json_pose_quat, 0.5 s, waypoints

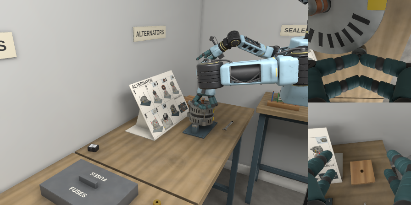R 585 -301 330, 78 -9 -61, -11 -99 0, 87, tips 19 -52 131, 19 52 131, -19 52 131, -19 -52 131. L 442 43 139, 1 17 -99, -100 0 -1, 0, tips 19 8 109, 19 -9 108, -19 -5 107, -19 5 107. Base. Camera 83 1064 565, 50 -79 -34, -84 -54 0
{"right": {"position": [0.585, -0.301, 0.330], "rotation": [0.025, 0.897, -0.051, 0.439], "gripper": 0.087, "thumb": [0.019, -0.052, 0.131], "index": [0.019, 0.052, 0.131], "middle": [-0.019, 0.052, 0.131], "ring": [-0.019, -0.052, 0.131]}, "left": {"position": [0.442, 0.043, 0.139], "rotation": [0.064, -0.704, 0.706, 0.056], "gripper": 0.000, "thumb": [0.019, 0.008, 0.109], "index": [0.019, -0.009, 0.108], "middle": [-0.019, -0.005, 0.107], "ring": [-0.019, 0.005, 0.107]}, "base": [0.000, 0.000, 0.000]}

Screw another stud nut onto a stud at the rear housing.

{"right": {"position": [0.586, -0.301, 0.330]}, "left": {"position": [0.457, 0.036, 0.138], "rotation": [0.085, -0.341, 0.936, 0.030], "thumb": [0.019, -0.002, 0.101], "index": [0.019, 0.006, 0.095], "middle": [-0.019, 0.007, 0.097], "ring": [-0.019, -0.006, 0.097]}}
